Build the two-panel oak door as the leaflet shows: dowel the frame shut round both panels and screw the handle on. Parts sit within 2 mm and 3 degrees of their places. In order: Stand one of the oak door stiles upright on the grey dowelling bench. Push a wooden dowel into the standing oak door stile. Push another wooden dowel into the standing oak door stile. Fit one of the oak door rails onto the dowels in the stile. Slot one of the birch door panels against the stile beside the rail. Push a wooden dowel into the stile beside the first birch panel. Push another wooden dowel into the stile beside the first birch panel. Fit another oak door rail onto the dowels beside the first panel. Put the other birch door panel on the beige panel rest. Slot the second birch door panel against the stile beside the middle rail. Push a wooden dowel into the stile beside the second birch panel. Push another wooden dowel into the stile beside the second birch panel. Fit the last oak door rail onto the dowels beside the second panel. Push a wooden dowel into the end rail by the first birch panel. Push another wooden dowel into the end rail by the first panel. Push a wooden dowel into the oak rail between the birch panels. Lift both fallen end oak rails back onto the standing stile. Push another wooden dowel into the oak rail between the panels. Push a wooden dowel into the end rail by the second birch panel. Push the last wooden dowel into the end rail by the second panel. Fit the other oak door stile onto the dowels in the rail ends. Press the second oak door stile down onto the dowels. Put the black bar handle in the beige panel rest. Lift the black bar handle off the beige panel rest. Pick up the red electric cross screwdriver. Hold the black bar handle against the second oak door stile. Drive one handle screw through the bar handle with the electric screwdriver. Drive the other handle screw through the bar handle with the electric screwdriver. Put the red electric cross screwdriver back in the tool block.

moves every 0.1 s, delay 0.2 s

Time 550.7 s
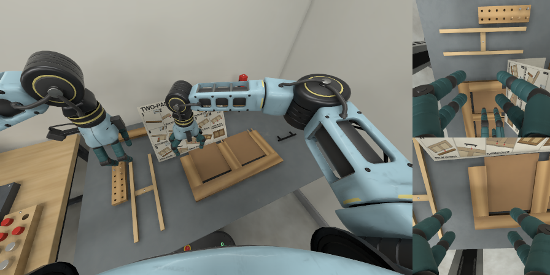C551 R485609328499600499594501534077t519453631i519547631m481547631r481453631e560545309 L442583304499600501466499594039t519528631i519472631m481472631r481528631e382543259

hold
hold
R503499499 L503500499
R503499499 L504500499
hold
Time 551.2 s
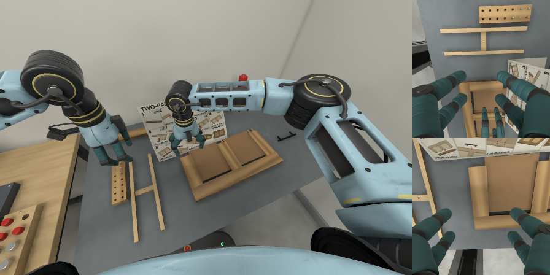C551 R486609328499600499594501534077t519453631i519547631m481547631r481453631e560545309 L442583304500600500466500594039t519528631i519472631m481472631r481528631e382543259

R502500499
R502500499
L501499499
hold
B500498500
B503491501
B508480503
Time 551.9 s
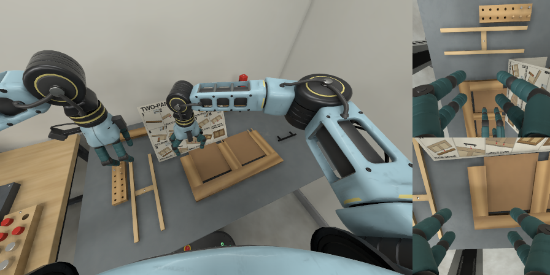C551 R486609328499600499594501534077t519453631i519547631m481547631r481453631e561545309 L443583304500600500466500594039t519528631i519472631m481472631r481528631e383543260

B513468506
B517458507
B520449508
B522443509
B523440510
